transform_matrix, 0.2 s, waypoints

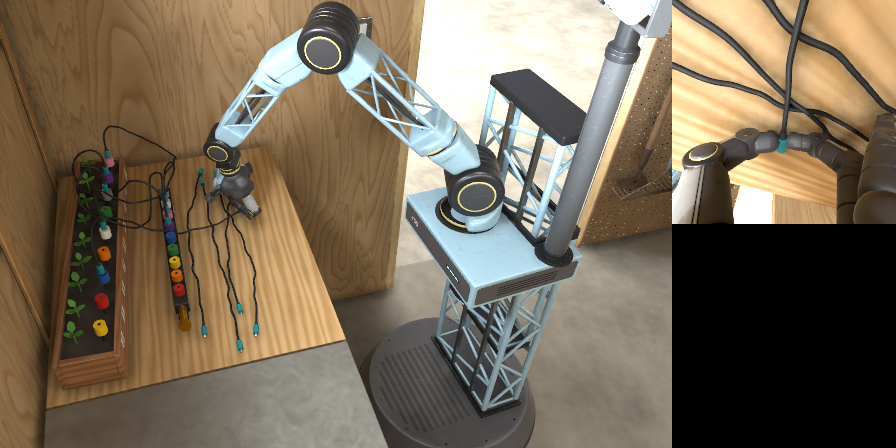R 558 -397 882, -15 -12 -98, 42 -91 5, 7, tips 0 -17 155, 30 120 161, 0 13 158, -30 122 159. Base. Camera 822 1015 2073, -28 -70 -66, -93 36 2
matrix: 0.894 0.420 -0.154 0.558 0.405 -0.906 -0.123 -0.397 -0.191 0.048 -0.980 0.882; gripper: 0.007; thumb: 0.000 -0.017 0.155; index: 0.030 0.120 0.161; middle: 0.000 0.013 0.158; ring: -0.030 0.122 0.159
base: 0.000 0.000 0.000

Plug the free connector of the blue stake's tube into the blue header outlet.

matrix: 0.894 0.419 -0.157 0.558 0.403 -0.907 -0.123 -0.397 -0.194 0.047 -0.980 0.881; gripper: 0.000; thumb: 0.000 0.005 0.141; index: 0.030 0.112 0.167; middle: 0.000 -0.021 0.131; ring: -0.030 0.114 0.165
